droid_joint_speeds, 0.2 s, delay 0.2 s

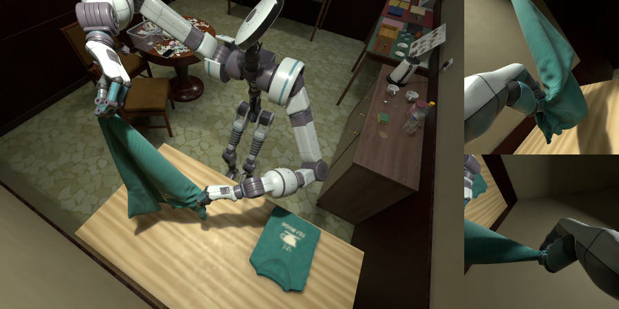R joints 165 43 -124 93 -51 33 123, 776 -137 1575, 77 0 -63, 12 98 14, 0, tips 19 53 150, 27 70 154, 6 67 153. L joints 41 41 -24 115 67 -39 -16, 703 102 1061, 43 -47 -77, -52 58 -63, 0, tips 12 -51 152, 31 -59 153, 8 -69 157. Torso joints 518. Base. Camera 985 370 2012, -51 -24 -83, -49 87 5

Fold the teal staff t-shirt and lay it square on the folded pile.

[0.00, 0.00, 0.00, 0.00, 0.00, 0.00, 0.00, 1.00, 0.000, 0.000, 0.000, 0.000, 0.000, 0.000, 0.000, 0.000, 0.000, 0.00, 0.00, 0.00, 0.00, 0.00, 0.00, 0.00, 1.00, 0.000, 0.000, 0.000, 0.000, 0.000, 0.000, 0.000, 0.000, 0.000, 0.000, 0.000, 0.000, 0.00]
